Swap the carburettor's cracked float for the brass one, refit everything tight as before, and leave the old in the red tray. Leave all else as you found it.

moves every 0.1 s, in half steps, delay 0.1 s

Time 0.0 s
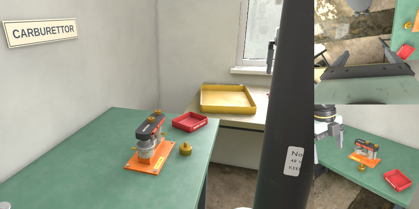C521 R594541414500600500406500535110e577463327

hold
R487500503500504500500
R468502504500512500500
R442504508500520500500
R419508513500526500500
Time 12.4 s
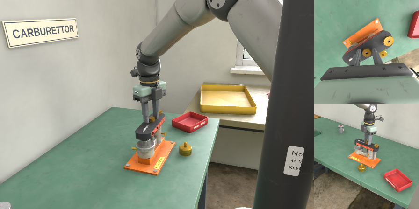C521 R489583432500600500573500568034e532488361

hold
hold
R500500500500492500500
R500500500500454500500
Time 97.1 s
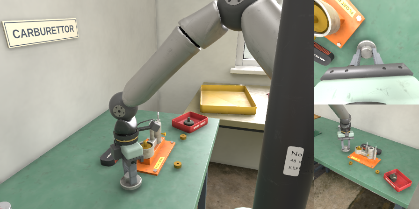C521 R473609390500600500553500415034e540493372

R510426527500400500500
R515430541500398500500
R520440552500398500500e556514533
R524450562500398500500
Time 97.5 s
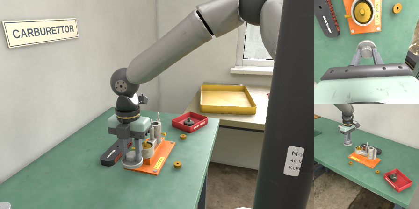C521 R475594396500600500597500474034e551491376

R526464570498398500500
R527478573500398500500
R523500564500404500500
R519516548500416500500
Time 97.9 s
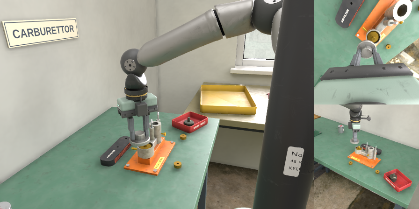C521 R481585411500600500587500550034e562497384

R510528527500446500500
R504532509500476500500
R500528502500492500500
R500520502
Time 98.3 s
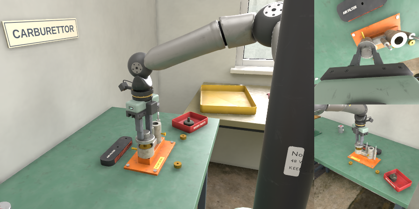C521 R483591417500600500558500582034e565505390

R500510500
hold
R500500498
hold
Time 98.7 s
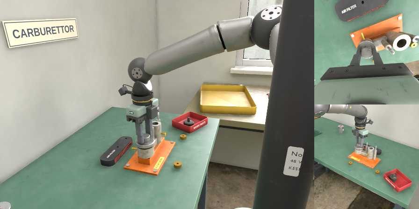C521 R483593418500600500557500582034e565506391

R500500500
R500504500
R500508500
R500510500
R500510500
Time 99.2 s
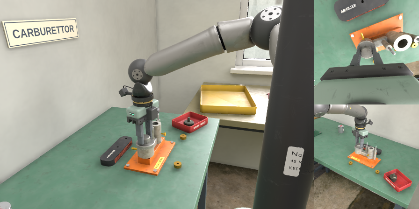C521 R483595418500600500557500582034e565506391

R500508500
R500504500
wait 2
R500504500502544500500
R500504500502590500500
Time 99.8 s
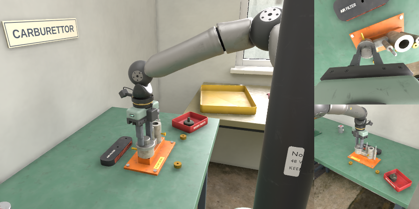C521 R483596418500600500557500582034e564507391

R500504500500606500500
R500504500500608500500e482478481
R500504500500608500500
R500504500500608500500
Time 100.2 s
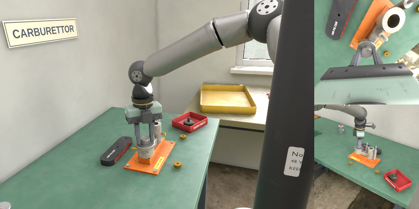C521 R483596418500600500598500521034e561501387

R500504500500608500500
R500504500500608500500
R500504500500606500500
R502504500500608500500
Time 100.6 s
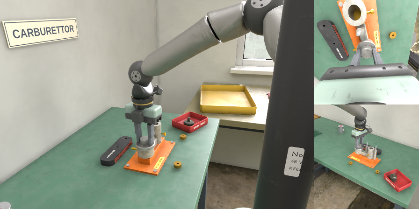C521 R483596418500600500582500443034e556496382

R502504500500608500500
R502504500500608500500
R502504500500608500500
R502504500500608500500
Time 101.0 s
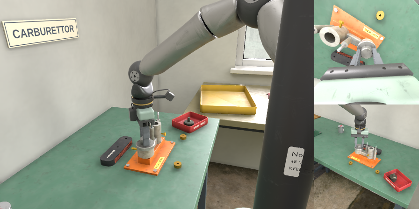C521 R483596418500600500515500401034e550492376

R502504500500608500500
R502504500500608500500
R500504500500608500500
R500504500500608500500
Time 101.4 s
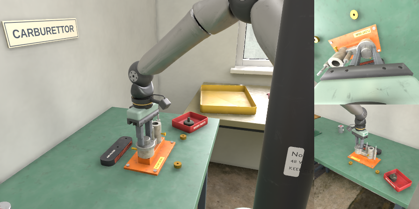C521 R483596418500600500438500422034e544489371

R500504498500606500500
R500504498500606500500e479496484
R500504498500608500500
R500504500500608500500
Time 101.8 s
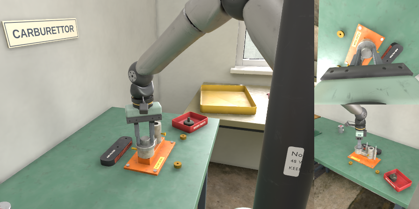C521 R483596418500600500400500492034e539488366

R500504500500608500500
R500504500500608500500
R500504500500608500500
R500504500500608500500
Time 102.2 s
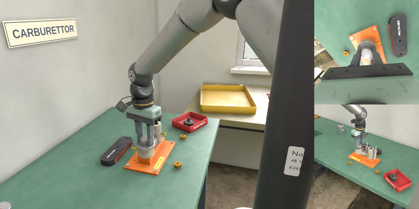C521 R483596418500600500420500560034e534487362

R500504500500608500500
R500504500500606500500
R500504500500606500500
R500504500500608500500
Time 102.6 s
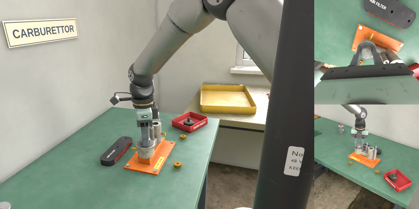C521 R483596418500600500499500600034e528487357

R500504500500608500500
R500504500500600500500e466510473
R500504500500562500500
R500504500500522500500
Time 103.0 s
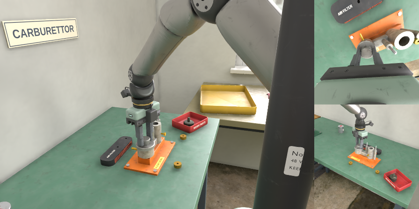C521 R483596418500600500564500577034e522489352

hold
hold
R500500500
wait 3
R500500500500500500510
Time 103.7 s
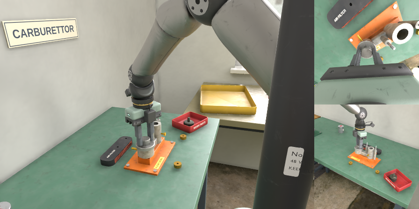C521 R483596418500600500577500564034e521489351

R500500500500500500509
hold
hold
R500502500500484500500
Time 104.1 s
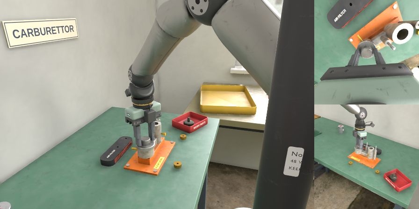C521 R483596417500600500577500564043e521489351

R500502500500442500500
R502502500500408500500
R500502500500396500500
R500500500500394500500
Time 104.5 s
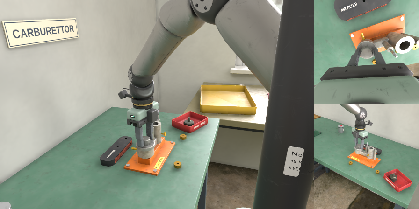C521 R484596417500600500546500589043e524488353

R500498502500394500500
R500500500500394500500
R498500500500394500500
R500500500500394500500
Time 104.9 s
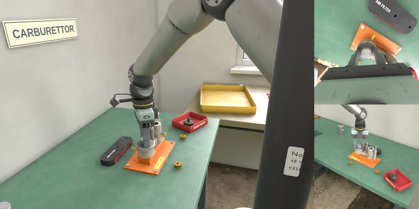C521 R483596418501600500467500594043e529488358

R500500500500394500500
R500500500498394500500
R500500500498394500500
R500500500500394500500
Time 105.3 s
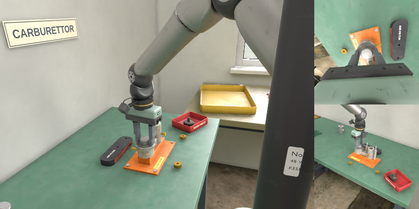C521 R483596418500600500408500540043e535487362

R500500500500394500500
R500500500500394500500
R500500500500396500500
R500500500500396500500
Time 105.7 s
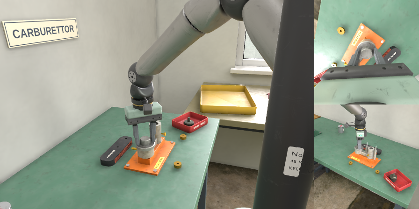C521 R483596418500600500409500459043e540488367

R500500500498394500500
R500500500498394500500
R500500500500394500500
R500500500500394500500
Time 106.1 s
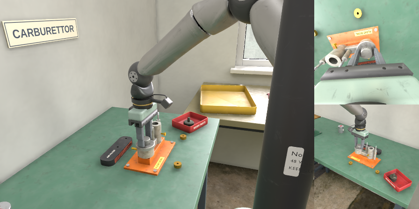C521 R483596418500600500457500410043e546490372

R500500500500394500500
R500500500500394500500
R500500498500394500500
R500502500500394500500
